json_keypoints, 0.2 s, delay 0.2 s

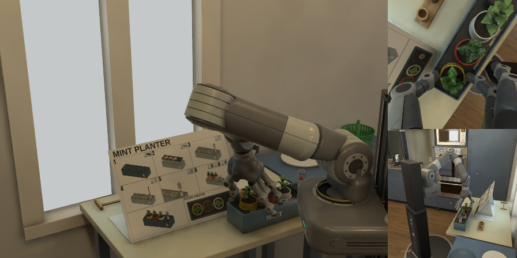R 280 -326 93, -12 -21 -97, -87 50 0, 59, tips 0 -42 175, 30 96 176, 0 40 178, -30 103 173. Base. Camera 407 1479 1060, 2 -93 -37, -100 -2 -1
{"arm": {"points": [295.0, -300.3, 209.6, 314.7, -345.7, 93.4, 246.0, -306.3, 93.3], "thumb": [0.0, -42.2, 175.4], "index": [30.3, 96.1, 175.5], "middle": [0.0, 40.2, 177.9], "ring": [-30.3, 102.9, 173.5]}, "base": [0.0, 0.0, 0.000]}

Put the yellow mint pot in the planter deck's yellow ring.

{"arm": {"points": [295.1, -299.4, 256.7, 319.1, -347.2, 140.4, 241.7, -302.9, 140.4], "thumb": [0.0, -49.0, 175.4], "index": [30.3, 121.5, 158.9], "middle": [0.0, 46.3, 177.9], "ring": [-30.3, 122.7, 158.6]}, "base": [0.2, 0.0, 0.000]}
